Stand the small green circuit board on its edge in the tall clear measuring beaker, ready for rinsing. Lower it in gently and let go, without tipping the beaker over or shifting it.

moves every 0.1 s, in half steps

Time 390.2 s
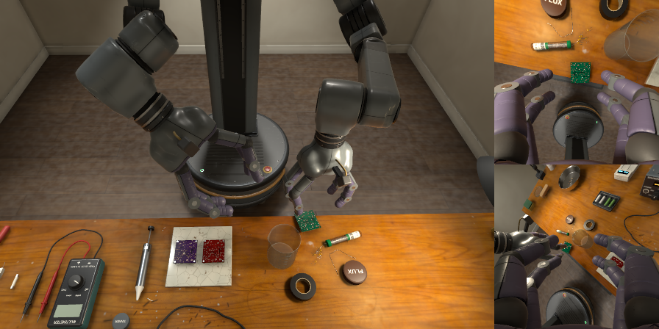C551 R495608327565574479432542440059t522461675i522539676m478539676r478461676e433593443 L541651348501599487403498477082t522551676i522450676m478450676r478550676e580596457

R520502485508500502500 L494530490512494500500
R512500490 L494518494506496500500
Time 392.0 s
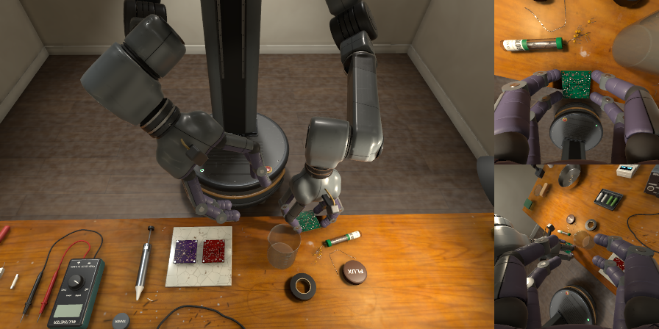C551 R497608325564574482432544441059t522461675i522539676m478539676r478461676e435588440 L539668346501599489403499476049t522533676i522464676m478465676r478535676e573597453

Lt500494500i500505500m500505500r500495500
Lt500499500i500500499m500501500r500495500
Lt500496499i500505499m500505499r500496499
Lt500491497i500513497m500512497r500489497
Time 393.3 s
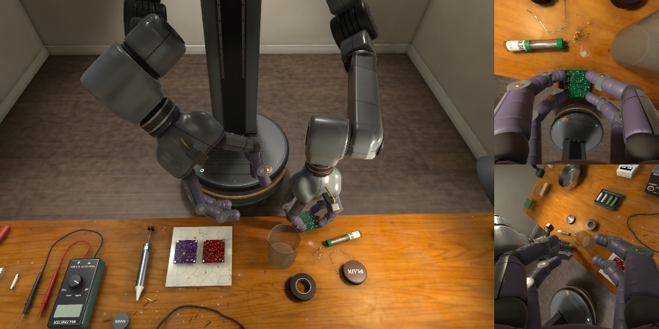C551 R497608325564574482432544441059t522461675i522539676m478539676r478461676e435588440 L539666346502599488403499477031t522524675i522473675m478474674r478527675e573596454

R510502502500500498500 L500470502492510502500
R514502504 L500448502488514502500e529506519
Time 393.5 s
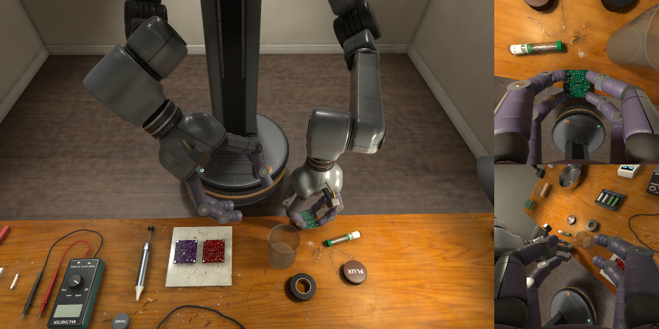C551 R499609325565574482433545441059t522461675i522539676m478539676r478461676e435589440 L539662345500599484402497481031t522524675i522473675m478474674r478527675e576597455

R514502506 L500436502486518502500e533504521
R516504506500502498500 L500438502482524505500e539502525
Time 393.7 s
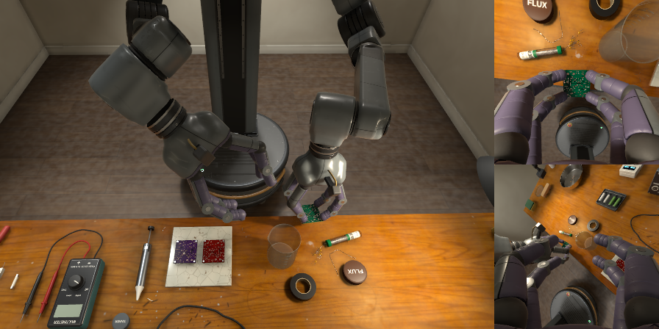C551 R500609326565574482433545441059t522461675i522539676m478539676r478461676e436589440 L538655346498597478401495489031t522524675i522473675m478474674r478527675e579598458

R522504505500502496500 L500444500480528505500e541502529
R524504507 L500460500478528505500
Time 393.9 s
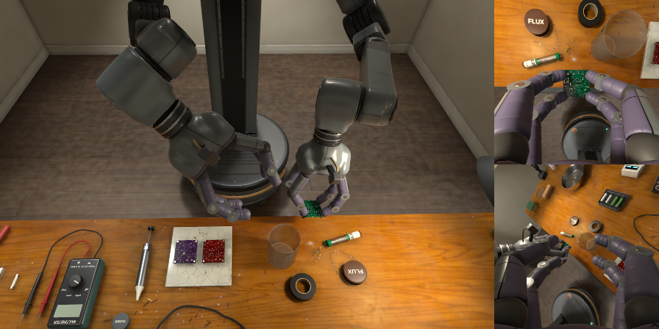C551 R503609327566573481433546442059t522461675i522539676m478539676r478461676e437590441 L538649345494595470400494500031t522524675i522473675m478474674r478527675e584598461

R524504507500500496500 L500472498478528505500
R524504505 L500482500478528505500
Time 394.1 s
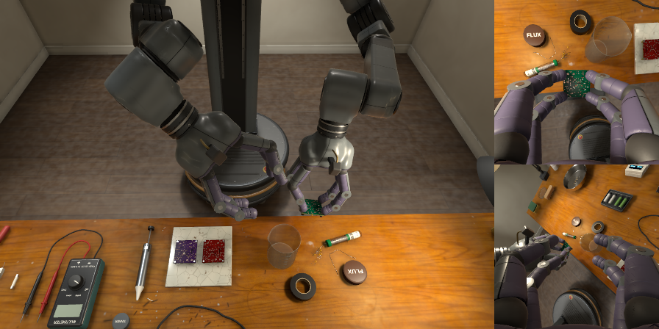C551 R506610328567572481434547442059t522461675i522539676m478539676r478461676e438591442 L538646345489592463401493512031t522524675i522473675m478474674r478527675e588599465

R522506505502502498500 L498482498478528505500
R522506505502502496500 L498482498478528505500
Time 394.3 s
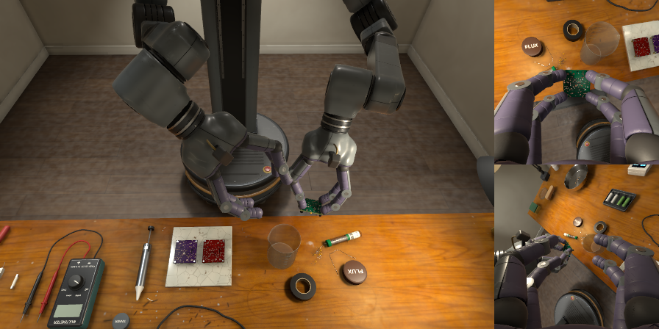C551 R508611328567572482433548443059t522461675i522539676m478539676r478461676e439591442 L538644344483589457403493523031t522524675i522473675m478474674r478527675e591599468

R524504507 L500482496478528505500
R524504507500500498500 L500484498478528505500
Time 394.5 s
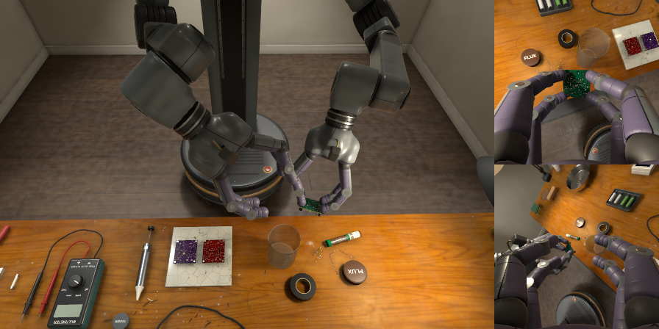C551 R511611329568571482434549443059t522461675i522539676m478539676r478461676e440592443 L537642344477585452406494534031t522524675i522473675m478474674r478527675e594599472

R522504505500500496500 L500484498478528505500
R522506505 L500484498478528507500
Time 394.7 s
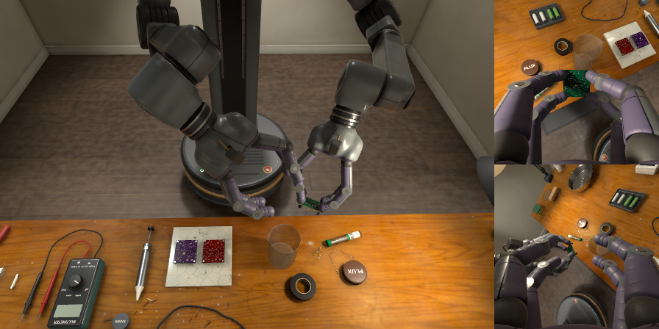C551 R513612330569570482435550443059t522461675i522539676m478539676r478461676e441592443 L537640344471580448410496544031t522524675i522473675m478474674r478527675e596600475

R522506505500502496500 L498484496476528507500e511512528
R524504505 L498482496476528505500e507512526
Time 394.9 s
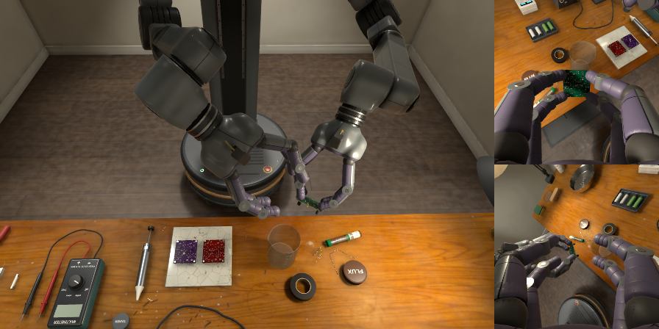C551 R516612330570569481435551443059t522461675i522539676m478539676r478461676e442593444 L537638343463575445416499554031t522524675i522473675m478474674r478527675e598601478

R522504507 L500484498478528505500e505510520
R520504507502500498500 L502482496478528505500
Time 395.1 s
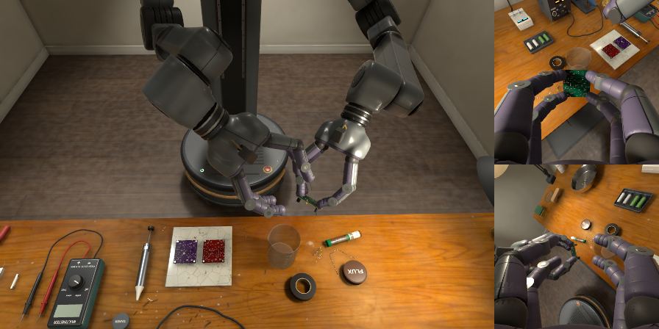C551 R519613331570569481435551443059t522461675i522539676m478539676r478461676e444593444 L537636343456570443422502563031t522524675i522473675m478474674r478527675e598602480

R516506506502500496500 L500484496478528505500
R514502502 L498484494476528505500
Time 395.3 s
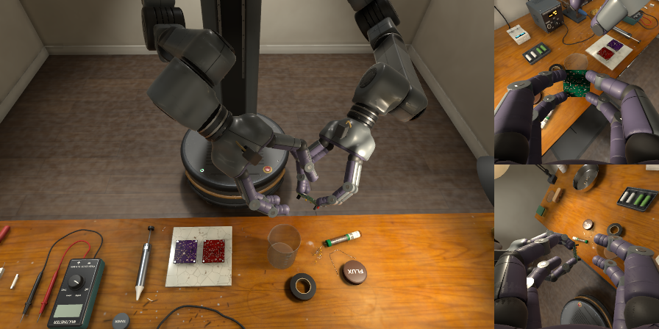C551 R520613331571568482436552444059t522461675i522539676m478539676r478461676e444594445 L536634342451565442427506569031t522524675i522473675m478474674r478527675e598603481

R514502504500502498500 L498486496476528505500
R512500504 L498484496480524505500
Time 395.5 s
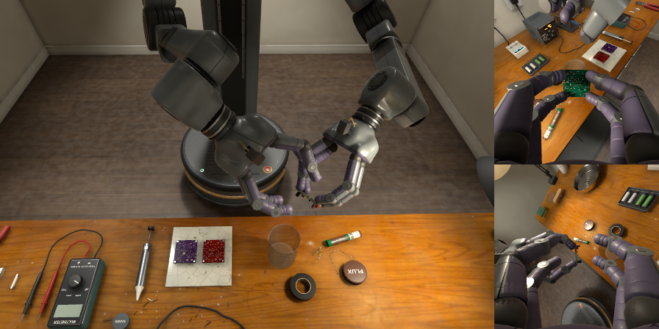C551 R522613332571568481436552444059t522461675i522539676m478539676r478461676e445594445 L536633342444559443435511575031t522524675i522473675m478474674r478527675e597604482

R508502504500500498500 L500488498486518502500
R506502502 L500492498490512502500
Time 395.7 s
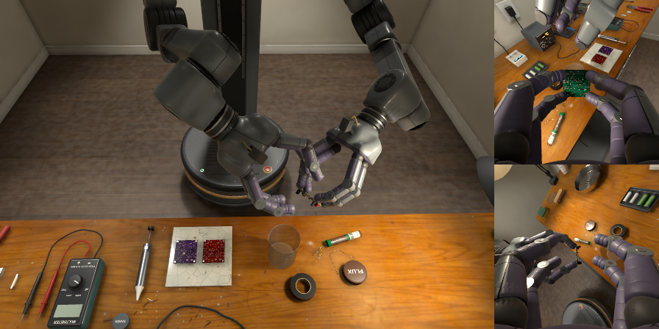C551 R523614332572567481436553444059t522461675i522539676m478539676r478461676e445594445 L536631341438555444442516580031t522524675i522473675m478474674r478527675e596605482

R506502502 L498496498492508502500
L498498500
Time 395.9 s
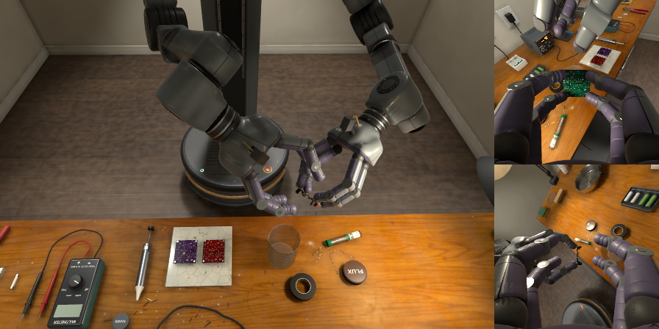C551 R524614332572567481436553444059t522461675i522539676m478539676r478461676e446594446 L536630341436553444444517581031t522524675i522473675m478474674r478527675e595606482

L500498500498502500500
hold
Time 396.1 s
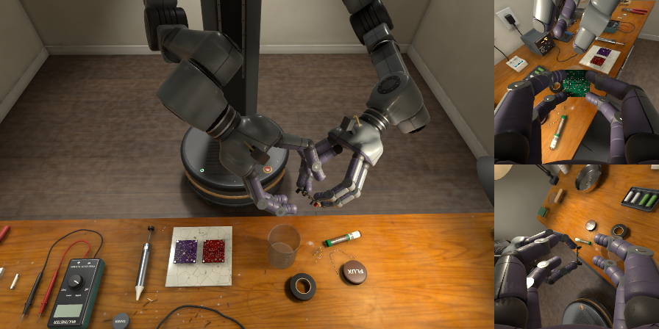C551 R524614332572567481436553444059t522461675i522539676m478539676r478461676e446594446 L536630341436553444444518581031t522524675i522473675m478474674r478527675e595606482

hold
R512516502
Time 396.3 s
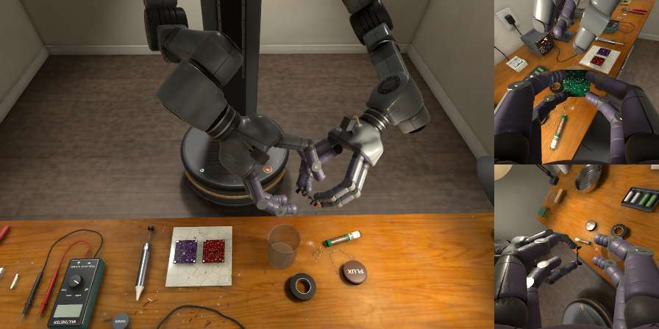C551 R524614332572567481436553444059t522461675i522539676m478539676r478461676e446594446 L536630341436553444444518581031t522524675i522473675m478474674r478527675e595606482

R524532503502500502500
R524532503
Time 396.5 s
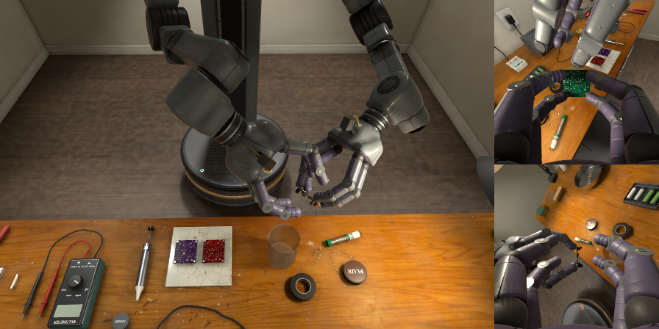C551 R527618333571568482436553445059t522461675i522539676m478539676r478461676e447594446 L536630341436553444444518581031t522524675i522473675m478474674r478527675e595606482

R520522501
R512516502
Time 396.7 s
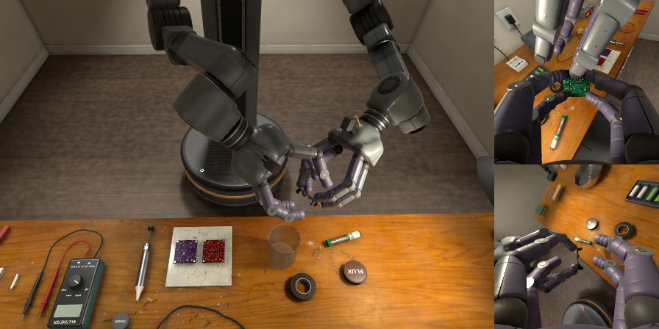C551 R529620333571568482436553445059t522461675i522539676m478539676r478461676e448594446 L536630341436553444444518581031t522524675i522473675m478474674r478527675e595606482

R506510502
hold
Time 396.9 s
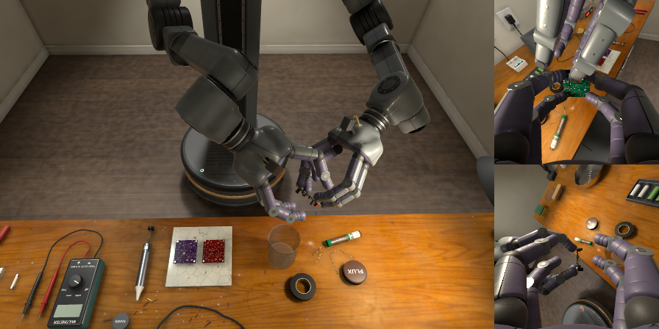C551 R529621333571568482436553445059t522461675i522539676m478539676r478461676e449594446 L536630341436553444444518581031t522524675i522473675m478474674r478527675e595606482

hold
R500500500
hold
Rt500500501
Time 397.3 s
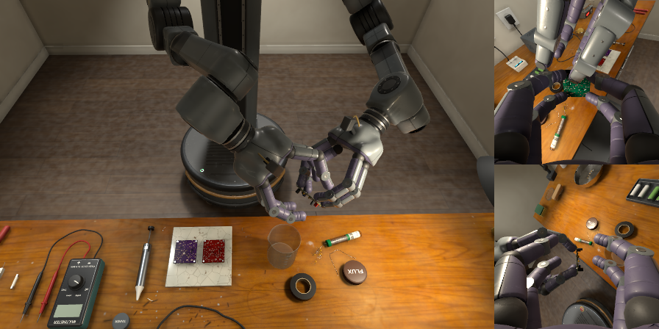C551 R529621333571568482436553445059t522461675i522539676m478539676r478461676e449594446 L536630341436553444444518581031t522524675i522473675m478474674r478527675e595606482

Rt500509503i500495503m500495503r500505503
Rt500536504i500488508m500488508r500512508
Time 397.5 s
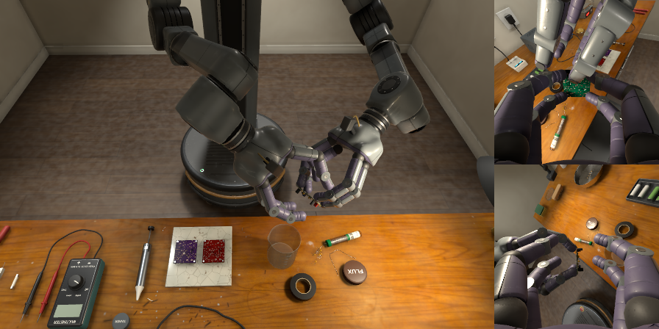C551 R529621333571568482436553445059t522461676i522539676m478539676r478461676e449594446 L536630341436553444444518581031t522524675i522473675m478474674r478527675e595606482

Rt500560496i500480509m500480509r500520509
Rt500573479i500474506m500474506r500526506
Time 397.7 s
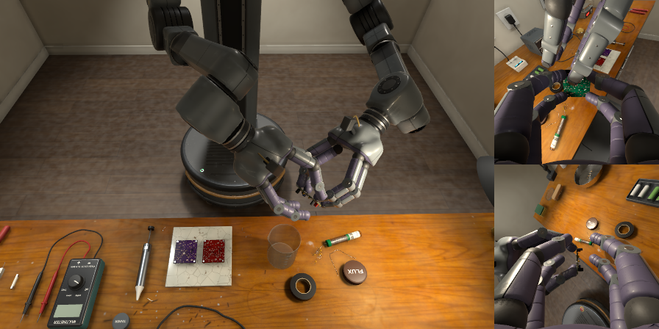C551 R529621333571568482436553445030t522484681i522534682m478534682r478466682e449594446 L536630341436553444444518581031t522524675i522473675m478474674r478527675e595606482

Rt500552477i500483503m500483503r500517503
Ri500487500
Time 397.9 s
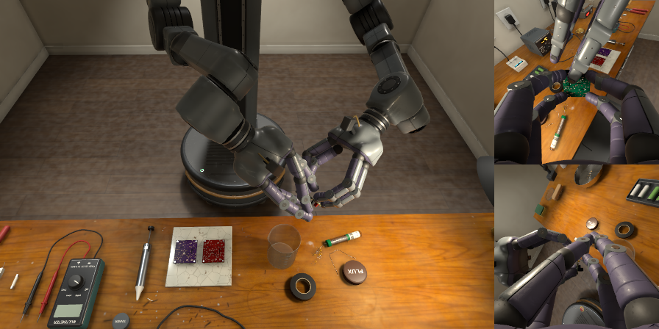C551 R529621333571568482436553445000t522524675i522535689m478517687r478483687e449594446 L536630341436553444444518581031t522524675i522473675m478474674r478527675e595606482

Rt500523483i500484499m500494500r500506500
Rt500520485i500482499
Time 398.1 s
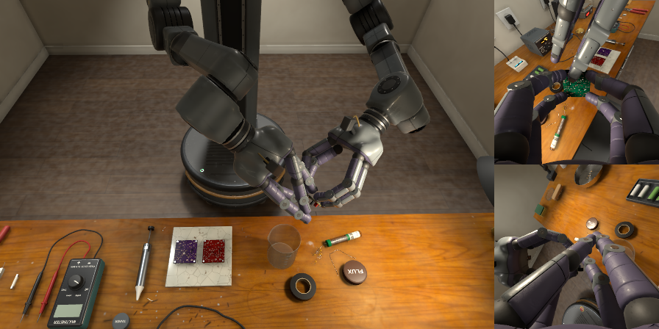C551 R529621333571568482436553445000t522526673i522538689m478514687r478486687e449594446 L536630341436553444444518581031t522524675i522473675m478474674r478527675e595606482

Rt500516488i500476498m500507500r500493500
Rm500507501r500493501
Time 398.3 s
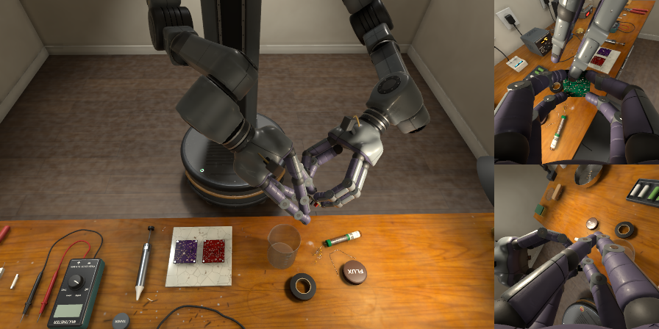C551 R529621333571568482436553445000t522526673i522539689m478513687r478487687e449594446 L536630341436553444444518581031t522524675i522473675m478474674r478527675e595606482

Rt500516488
Rt500518488i500475497m500507500r500503499
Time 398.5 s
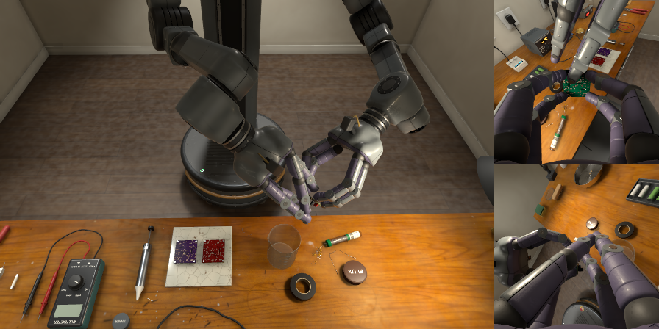C551 R529621333571568482436553445000t522525674i522537689m478519688r478481688e449594446 L536630341436553444444518581031t522524675i522473675m478474674r478527675e595606482

Rm500502500r500503499
Rm500495499r500502499
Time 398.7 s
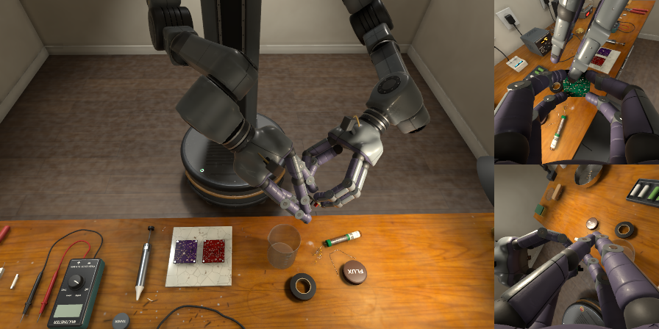C551 R529621333571568482436553445000t522525674i522537689m478521688r478484687e449594446 L536630341436553444444518581031t522524675i522473675m478474674r478527675e595606482

Rm500490498r500503499
Rm500493498r500504498
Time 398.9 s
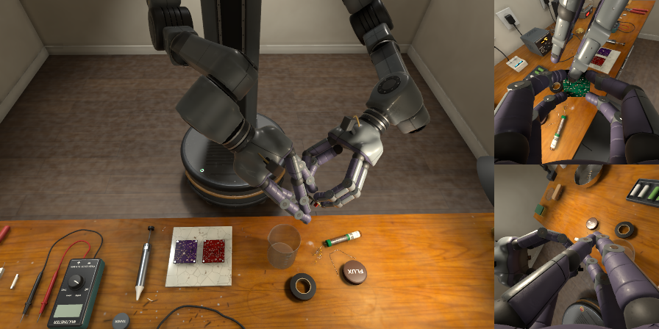C551 R529621333571568482436553445000t522526673i522538689m478516687r478485687e449594446 L536630341436553444444518581031t522524675i522473675m478474674r478527675e595606482

Rm500496498r500504498
Rm500496498r500504498
Rm500494498r500506498
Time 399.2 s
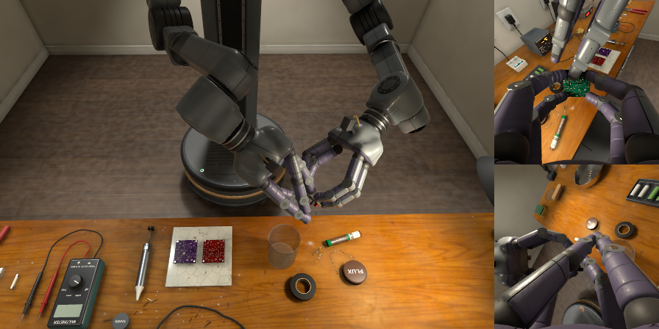C551 R529621333571568482436553445000t522526673i522538689m478512685r478491684e449594446 L536630341436553444444518581031t522524675i522473675m478474674r478527675e595606482

Rm500492497r500506497
Rm500490496r500507497
hold
Rm500491497 Lt500499499i500506498m500506498r500493498
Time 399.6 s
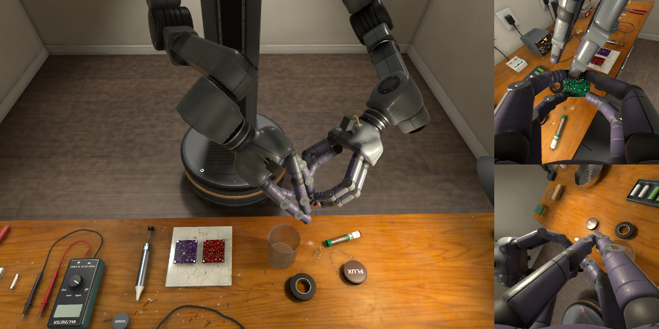C551 R530621333571568482436553445000t522526673i522538689m478510684r478491683e449594446 L536630341436553444444518581031t522524675i522474675m478474674r478527675e595606482

Lt500513501i500491501m500491501r500508501
Lt500522501i500481501m500480501r500519501
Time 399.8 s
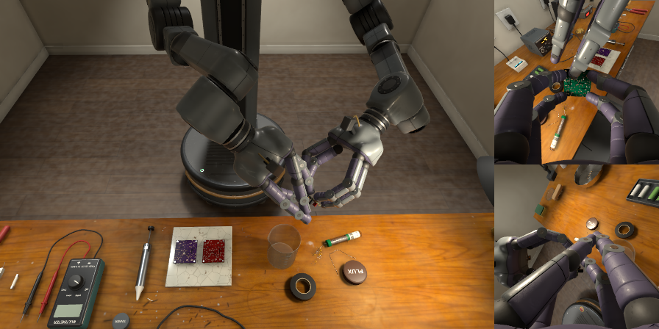C551 R529621333571568482436553445000t522526673i522538689m478509684r478492683e449594446 L536630341436553444444518581041t522531675i522470675m478470675r478530675e595606482

Rm499493498 Lt500522501i500479501m500478501r500521500
Lt500513500m500486500r500514500
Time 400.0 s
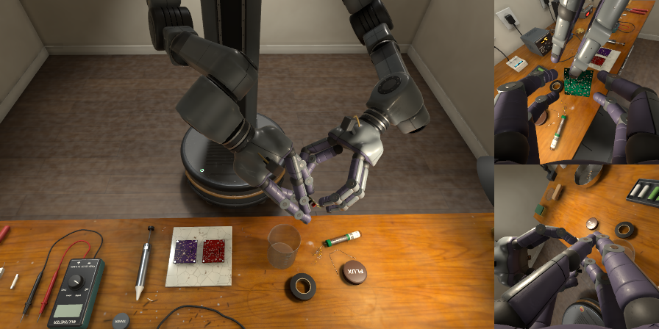C551 R529621333571568482436553445000t522526673i522538689m478509684r478492683e449594446 L536630341436553444444518581066t522544676i522458676m478458676r478542676e595606482

Lt500504500m500495500r500505500
Li500498500
Lt500499500
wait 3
L500498502
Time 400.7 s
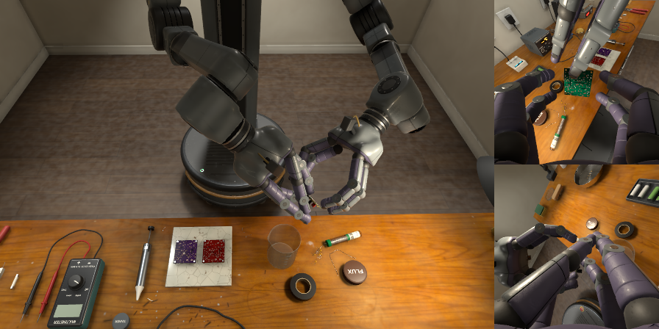C551 R529621333571568482436553445000t522526673i522538689m478509684r478492683e449594446 L536630341436553444444518581075t522548676i522453676m478453676r478547676e595606482

L506494508502498500500
R500500500500500502500 L516486514504498500500
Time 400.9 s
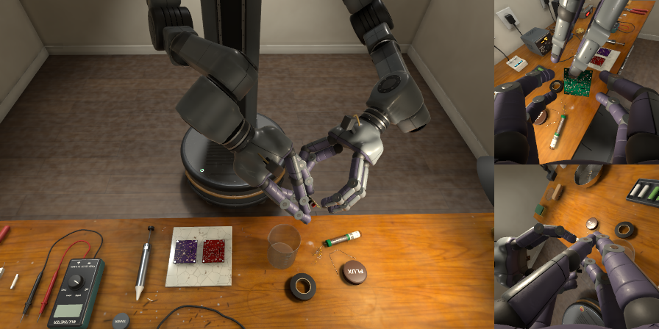C551 R529621333571568482436553445000t522526673i522538689m478509684r478492683e449594446 L536630342436553444443517581075t522548676i522453676m478453676r478547676e596606483

R498500496496498506500 L529474525506496502500
R496500490492498512500 L539466533508496504500
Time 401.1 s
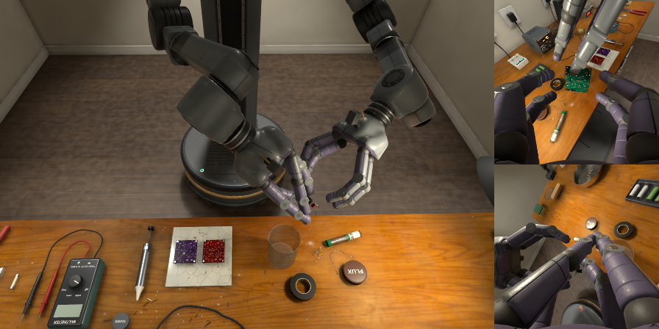C551 R529622332570569482435551444000t522526673i522538689m478509684r478492683e449594446 L539627344437554444442515580075t522548676i522453676m478453676r478547676e599604485

R491502482489498522500 L543464537510496504500
R491506478487498528500 L543462537510494502500
